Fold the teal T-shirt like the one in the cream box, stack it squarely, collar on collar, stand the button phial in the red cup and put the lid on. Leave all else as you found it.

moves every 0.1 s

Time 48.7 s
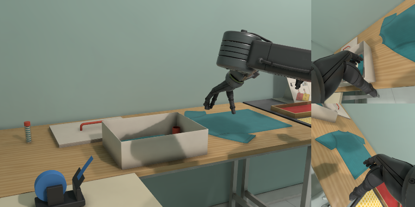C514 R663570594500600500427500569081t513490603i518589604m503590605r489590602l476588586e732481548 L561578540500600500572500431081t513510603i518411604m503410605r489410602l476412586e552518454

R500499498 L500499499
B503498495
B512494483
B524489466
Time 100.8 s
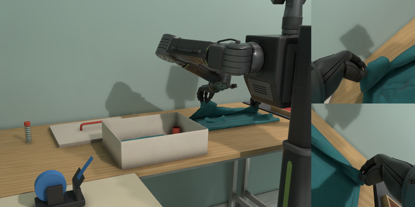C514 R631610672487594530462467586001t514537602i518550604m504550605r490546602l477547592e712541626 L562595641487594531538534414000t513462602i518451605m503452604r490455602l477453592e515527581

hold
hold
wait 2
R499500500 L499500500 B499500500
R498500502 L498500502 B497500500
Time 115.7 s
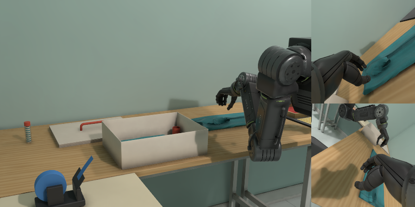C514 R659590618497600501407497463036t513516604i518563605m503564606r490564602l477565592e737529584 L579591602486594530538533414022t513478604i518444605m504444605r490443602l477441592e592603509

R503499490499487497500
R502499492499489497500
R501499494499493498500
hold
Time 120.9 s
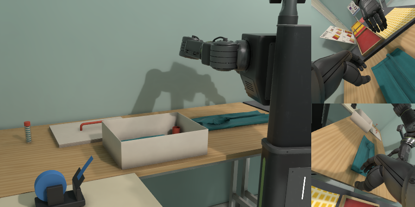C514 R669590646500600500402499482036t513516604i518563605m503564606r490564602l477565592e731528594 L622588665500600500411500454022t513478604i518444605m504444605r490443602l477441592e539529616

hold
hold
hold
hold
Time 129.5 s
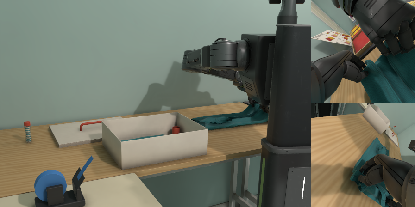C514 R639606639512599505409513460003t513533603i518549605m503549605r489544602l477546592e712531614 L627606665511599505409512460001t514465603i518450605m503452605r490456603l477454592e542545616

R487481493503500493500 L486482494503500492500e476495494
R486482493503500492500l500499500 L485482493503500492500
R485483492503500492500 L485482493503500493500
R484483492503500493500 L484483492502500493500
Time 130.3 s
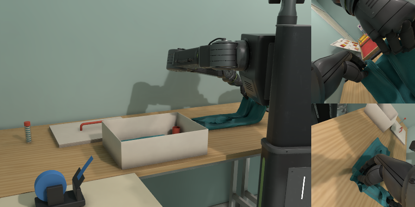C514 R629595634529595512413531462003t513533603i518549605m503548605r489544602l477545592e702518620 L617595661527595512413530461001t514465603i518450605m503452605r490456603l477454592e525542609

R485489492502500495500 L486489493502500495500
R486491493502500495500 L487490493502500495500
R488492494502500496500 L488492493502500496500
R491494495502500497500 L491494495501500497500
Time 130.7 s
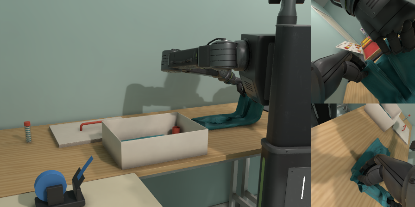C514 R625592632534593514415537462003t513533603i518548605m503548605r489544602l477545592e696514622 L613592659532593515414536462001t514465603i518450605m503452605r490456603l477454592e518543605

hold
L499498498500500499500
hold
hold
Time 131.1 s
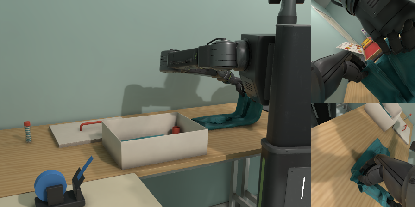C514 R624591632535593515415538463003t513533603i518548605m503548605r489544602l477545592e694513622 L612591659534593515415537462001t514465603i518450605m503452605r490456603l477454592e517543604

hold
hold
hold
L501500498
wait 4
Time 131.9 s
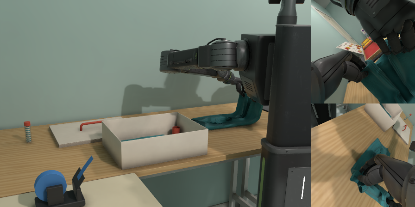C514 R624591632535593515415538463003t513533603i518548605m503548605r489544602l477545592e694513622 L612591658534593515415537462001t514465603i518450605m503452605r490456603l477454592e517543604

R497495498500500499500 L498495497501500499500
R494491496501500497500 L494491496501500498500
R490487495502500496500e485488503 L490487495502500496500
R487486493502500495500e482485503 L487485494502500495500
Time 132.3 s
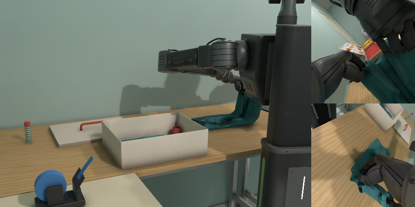C514 R622588631538591516416541463003t513533603i518548605m503548605r489544602l477545592e692511623 L610588658536592516416540463001t514465603i518450605m503452605r490456603l477454592e515543603

R485485492502500495500e479485503 L486484492503501494500
R483484492503500495500e477485503 L484484492503500494500
R482484491503500494500e474485503 L482485491503500494500
R481485491503500494500e472487503 L481486491503500494500
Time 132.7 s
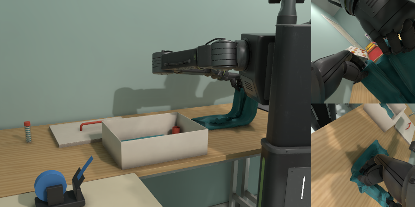C514 R616583629543588519419547464003t513533603i518548605m503548605r489544602l477545592e684506624 L605583655543588519419547465001t514465603i518450605m503452605r490456603l477454592e509544597

R479487490503500494500e470488502 L479488490503501494500
R478489490503500495500e469490502 L479489490502501494500
R478491490502500495500e469491501 L478490490502500494500
R479492489502500495500 L479491490502500495500
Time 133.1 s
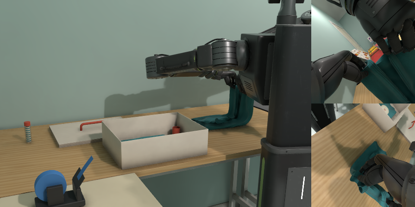C514 R609579626549584521423554466003t513533603i518548605m503548605r489544602l477545592e674501624 L597579652549585521422553466001t514465603i518450605m503452605r490456603l477454592e502547589

R479493490502500496500 L480494490502500495500
R480494491502500496500 L482495491502500496500
R483496492502500497500 L484497492501500496500
R486498493501500497500 L486497493501500497500
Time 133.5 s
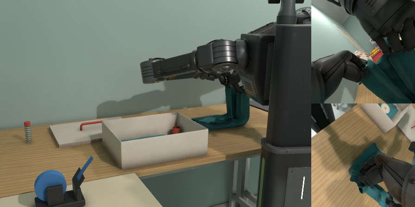C514 R602578623553581523425558467003t513533603i518548605m503548605r489544602l477545592e664500624 L591578649553582523425558467001t514465603i518450605m503452605r490456603l477454592e498550582

R492499495 L491498495
hold
hold
hold
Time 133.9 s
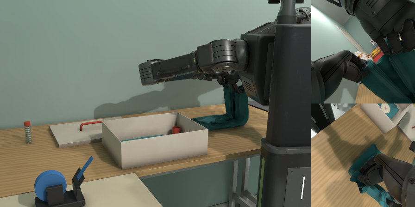C514 R601578622554581523426559467003t513533603i518548605m503548605r489544602l477545592e661500624 L589577649554581523426559468001t514465603i518450605m503452605r490456603l477454592e497551579

hold
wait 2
R502499499 L502499499
hold
hold
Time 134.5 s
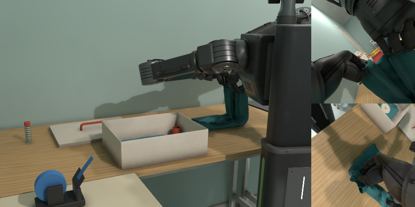C514 R601577622554581523426559467003t513533603i518548605m503548605r489544602l477545592e662500624 L589577649554581523426559468001t514465603i518450605m503452605r490456603l477454592e497551579

hold
R501500499
hold
L502500500
R503500500 L504500500 B500501501
R506499501 L507500501500501500500 B499502504
R510499502500501500500 L510499502 B498504506
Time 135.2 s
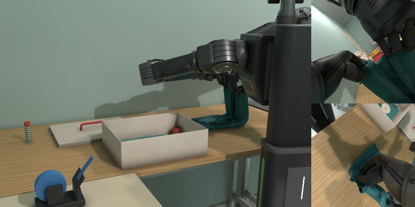C514 R601578622554581524426559467003t513533603i518548605m503548605r489544602l477545592e661500624 L589578649554581523426559467001t514465603i518450605m503452605r490456603l477454592e497551579

R513499503501502500500 L515499503501502500500 B498505509
R517499504501503500500 L519499505501503500500 B497506511
R520500505500504500500e517497499 L523499507500504500500e515501521 B496508513
R524500506500504500500 L527499508500504500500 B496510515
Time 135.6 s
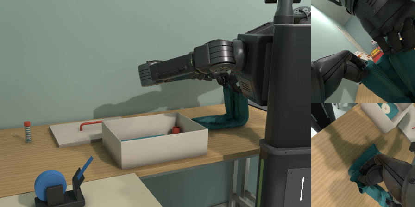C514 R600578622554581524426559467003t513533603i518548605m503548605r489544602l477545592e661499624 L588577648554581523426559468001t514465603i518450605m503452605r490456603l477454592e496553579

R526499507500504500500 L530498509500504500500 B496510518
R528499508500504500500 L533499510500504500500 B495511519
R532499510500505499500 L536499511500505500500 B494512520
R534500509500506499500 L539499511501505500500 B494513521
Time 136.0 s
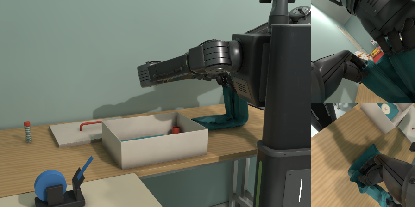C514 R600578622554581524426559466003t513533603i518548605m503548605r489544602l477545592e660499623 L588578648554581523426559467001t514465603i518450605m503452605r490456603l477454592e495553579

R534499509500506499500e532499495 L540499511501505500500 B494513523
R535500510500506500500e533499494 L541499512501505500500e531502530 B494513523
R536499511500506500500 L541499513500506500500e532501529 B494514523
R537499511500506500500 L542499513500506500500 B494514523
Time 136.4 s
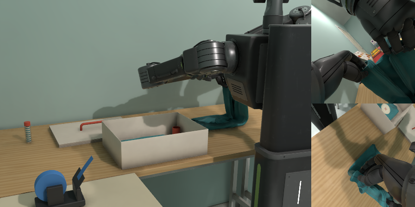C514 R600578622554581524426559467003t513533603i518548605m503548605r489544602l477545592e660498622 L588577648554581524426559467001t514465603i518450605m503452605r490456603l477454592e496554578

R536499510500506499500 L541499512500505500500 B494513523
R535500510500506499500 L541499512501505500500 B494513523
R534499510500505500500 L540499512501505500500 B494513522
R531500509500505500500 L537499511501505500500 B495512520
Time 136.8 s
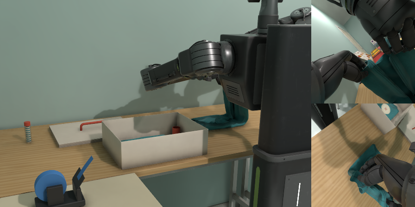C514 R600578622554581524426559466003t513533603i518548605m503548605r489544602l477545592e661500620 L588578648554581524426559467001t514465603i518450605m503452605r490456603l477454592e499556575

R529499508500505500500 L534499510500504500500 B495511518
R527500508500505499500e525503492 L532499509500504500500 B496510517
R525499507500504499500e522502492 L528499508500504500500 B496509516
R521499506501503499500e519502493 L524499507501503500500 B496508514
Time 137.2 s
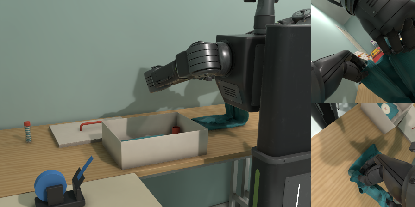C514 R600578622554581524426559466003t513533603i518548605m503548605r489544602l477545592e661501617 L588578649554581523426559467001t514465603i518450605m503452605r490456603l477454592e503557573

R518499504501503500500e516503494 L521499506501503500500 B497507511
R514499503 L517498504 B498505508
R511500503500502500500 L512499503 B499503506
R507500502 L508499502500501500500 B499502504
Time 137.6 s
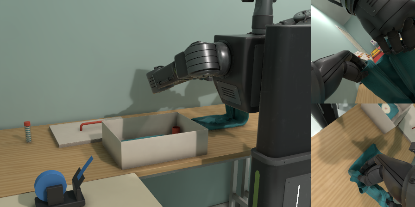C514 R601578622554581524426559467003t513533603i518548605m503548605r489544602l477545592e662502615 L589577649554581524426559467001t514465603i518450605m503452605r490456603l477454592e505557572

hold
L501499499
hold
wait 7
R500500499e498498502 Le503499500
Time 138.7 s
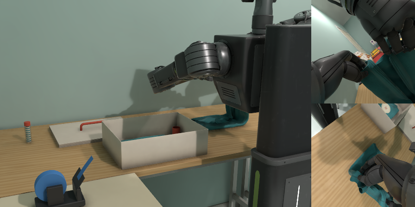C514 R601578622554581524426559467003t513533603i518548605m503548605r489544602l477545592e663502615 L590578649554581523426559468001t514465603i518450605m503452605r490456603l477454592e506557572

Re497495503 L500500498e504497499
Re496491505 Le505495498
Re494489506 Le506494497
R499500498e494487506 Le508492497
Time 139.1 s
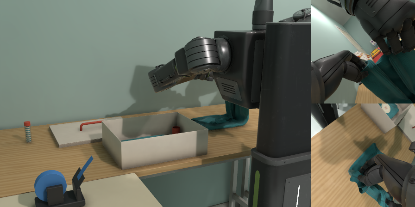C514 R601578623554581524426559467003t513533603i518548605m503548605r489544602l477545592e662500616 L590578649554581523426559468001t514465603i518450605m503452605r490456603l477454592e507555572

Re493487506 Le508491497
Re493487506 Le509490497
R500499499e494488506 L499499499e508491497
Re495489505 Le508491497
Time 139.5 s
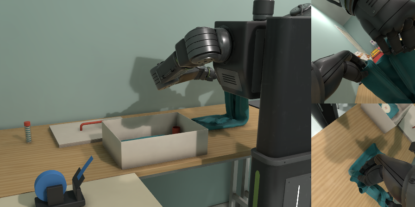C514 R601578622554581523426559467003t513533603i518548605m503548605r489544602l477545592e660495618 L590578649554581523426559468001t514465603i518450605m503452605r490456603l477454592e510552570

hold
R499498498e497495503 L500498498e505495499
Re497498502
hold
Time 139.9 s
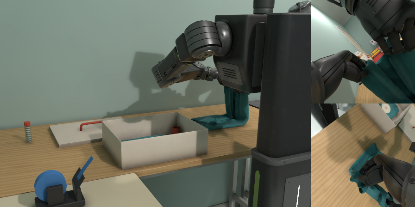C514 R601578622554581524426559467003t513533603i518548605m503548605r489544602l477545592e659493619 L590577649554581523426559468001t514465603i518450605m503452605r490456603l477454592e511550570

hold
R500499499
hold
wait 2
R494500497501500499500 L494500497
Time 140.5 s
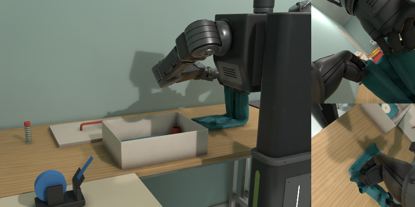C514 R601578622554581524426559467003t513533603i518548605m503548605r489544602l477545592e659493619 L590577649554581523426559468001t514465603i518450605m503452605r490456603l477454592e511550570

R488501495501500497500e485503506 L488501494
R482503493502500496500e478507509 L483502492
R479504491502500495500e472508510 L479503491
R477506490503500495500 L478505491
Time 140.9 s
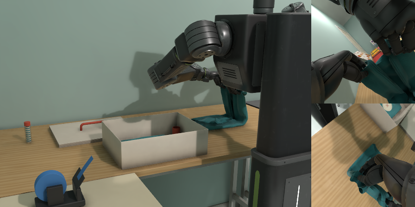C514 R596579621558578525429563468003t513533603i518548605m503548605r489544602l477545592e652494622 L584579647554581523426559468001t514465603i518450605m503452605r490456603l477454592e507551567

R476508489503500494500 L476507490
R475509489503500494500 L475509490
R473510489503500493500 L474510489
R473512489503500493500 L474511489
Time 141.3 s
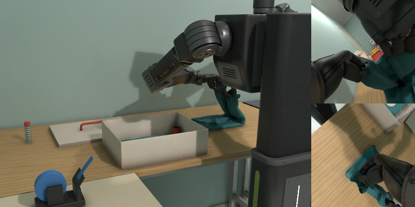C514 R587582617564572528434570471003t513533603i518548605m503548605r489544602l477545592e638495624 L576582644554581524426559468001t514465603i518450605m503452605r490456603l477454592e502554563

R474514489504500493500 L474513490
R475516490504500494500 L476514490e490506488
R476517490503500494500 L477516491e491505488
R478518491503500494500 L479518491
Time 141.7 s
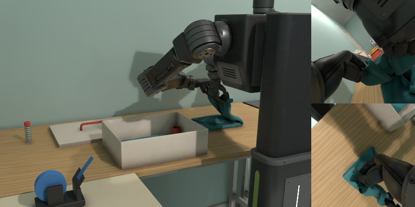C514 R579587614570565530440576474002t513533603i518548605m503548605r489544602l477545592e623499625 L567587641554581524426559468001t514465603i518450605m503452605r490456603l477454592e498556558

R480519492503500495500 L480518492
R482518493503500495500 L482518493
R485518493502499496500e471513494 L484517494
R487516494502499496500 L488516494
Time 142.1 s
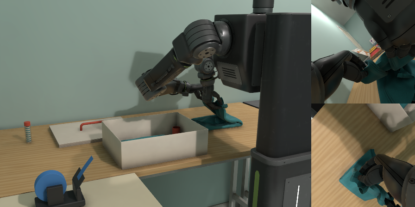C514 R573594612574560532445580476002t513533603i518548605m503548605r489544602l477545592e611504623 L561594639554581523426559468001t514465603i518450605m503452605r490456603l477454592e496559554

R490514495502500497500 L490514495
R494509496 L494509496
hold
hold
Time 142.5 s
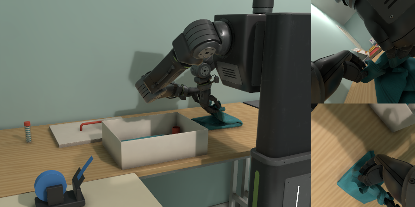C514 R570597611575557533447582477002t513533603i518548605m503548605r489544602l477545592e605507621 L559597638554581523426559468001t514465603i518450605m503452605r490456603l477454592e497561553

hold
R499502499500499500500 L499501499
R497505499500499499500 L497504498
R495509498501500498500 L496507498
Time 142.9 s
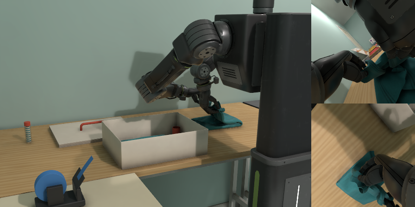C514 R570598611575557533448582477002t513533603i518548605m503548605r489544602l477545592e605508621 L558598637554581523426559468001t514465603i518450605m503452605r490456603l477454592e497561552

R494511497501500497500 L494509497500499500500
R494513496502500497500 L494509497
R494513496502499497500 L493510496
R494513496502500497500 L494510496501500499500
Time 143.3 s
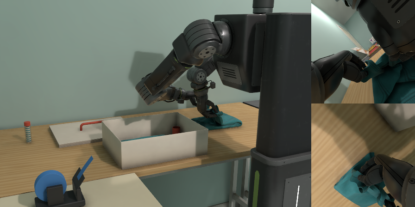C514 R568602610577553534451585478002t513533603i518548605m503548605r489543602l477545592e600512619 L556601637554581524426559467001t514465603i518450605m503452605r490456603l477454592e497562551

R493513497501500497500 L494510496
R494512497501500498500 L495509497
R495509498501499498500 L496507498
R498506498 L498505498
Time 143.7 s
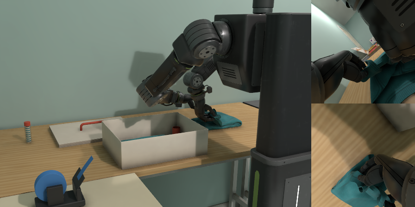C514 R565606609579550535454586479002t513534603i518548605m503548605r489543602l477545592e596516617 L554604636555580524427560468001t514465603i518450605m503452605r490456603l477454592e498564550

hold
L500500499
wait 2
L501499499
R499499498 L500499498
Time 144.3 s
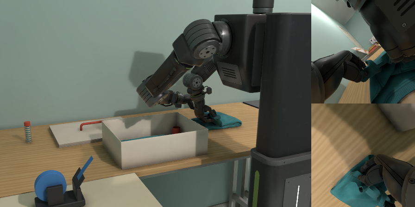C514 R565607609579550536454586479002t513534603i518548605m503548605r489543602l477545592e595517617 L554605636555580524427560468001t514465603i518450605m503452605r490456603l477454592e498564550

R498500496500501500500 L498500495
R496501494e497508498 L496500494
R495502493500501500500e500512499 L495500492
R496501493e500510499 L496500493
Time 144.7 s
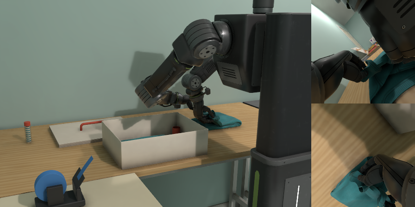C514 R564607608579550535454587480002t513534603i518548605m503548605r489543602l477545592e595519616 L552605634555580524427560468001t514465603i518450605m503452605r490456603l477454592e497565549

Re501507500
hold
hold
hold
hold
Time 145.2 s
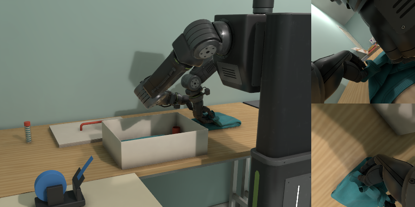C514 R563607607579550535454587480002t513534603i518548605m503548605r489543602l477545592e595520616 L552605633555580524427560468001t514465603i518450605m503452605r490456603l477454592e496565548

hold
hold
L500499499
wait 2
Rt501511496i499493498m500497499r500501500l500501500 Lt500491497i500508498r500499500l500499500
Rt500502499i500499500m500502500r500506500l500505500 Lt499500500i500501499m500498500r500494500l500494500
Rt500492501i500506500m500507500r500512500l498511500 Lt499510502i500495500m500493500r500491500l500489500
Rt500489501i500508500m500508500r501509500l500511500 Lt499514501i500492500m500491500r500488500l500488500
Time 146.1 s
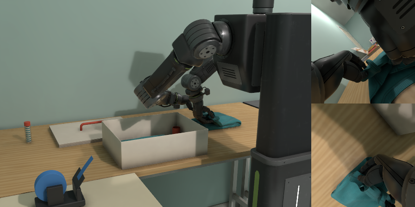C514 R563607607579550535454587480006t513532604i518550605m503551605r489549602l477550592e595520616 L552605633555580524427560468006t513467603i518449605m503449605r490451603l477449592e496565548

Rt500489501i500508500r500508500l500506500 Lt499513501i500492500
Rt500494500i500504500l501505500 Lt500507500i500496500
Rt500498500 Lt500502500
hold
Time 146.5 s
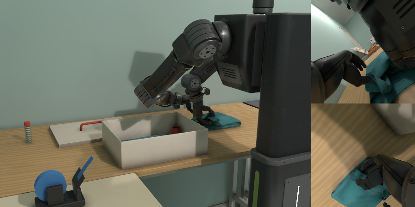C514 R563607607579550535454587480023t513522604i518557605m503557605r489557602l477558592e595520616 L552605633555580524427560468024t512479604i518442605m503442605r489442603l477441592e496565548

hold
hold
R497499498500500501500 L498499498
R491497495499500503500e499505499 L493497496499500502500
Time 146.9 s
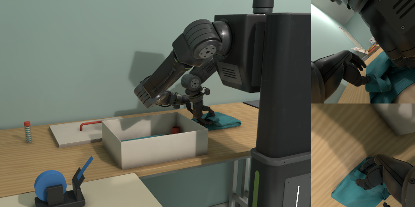C514 R563607607579550535454586480023t513522604i518557605m503557605r489557602l477559592e595520616 L552605633555580524427560468024t513479604i518442605m503442605r489442603l477441592e496565548

R485494493499500505500 L487495493498499503500
R481492491498500506500 L483493492498499504500
R482490491498501508500 L483492492497500505500e482487496
R486489493497501510500 L485490493497500507500
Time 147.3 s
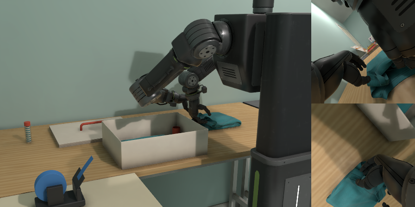C514 R557605604576556533448583478023t513522604i518557605m503557605r489557602l477559592e594521616 L546603631551583523425556466024t513479604i518442605m503442605r489442603l477441592e491562545

R490487495497502511500 L487489494496499508500
R493486496497502512500 L489487494495498509500
R495485496497503513500 L491486495495498510500
R496484496497503513500 L492485495494498510500
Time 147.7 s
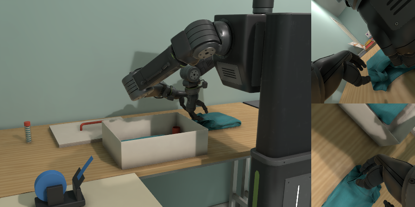C514 R553601603568567530437574477023t513522604i518557605m503557605r489557602l477559592e599518618 L542600629542589519420546462024t513479604i518442605m503442605r489442603l477441592e484556544

R498484496497503513500 L492485496494498510500
R498484496497503513500 L493484496494498510500
R500484496497503513500e523495509 L495483497495498510500
R500483496498503513500e524497508 L497483498495498510500e495486505
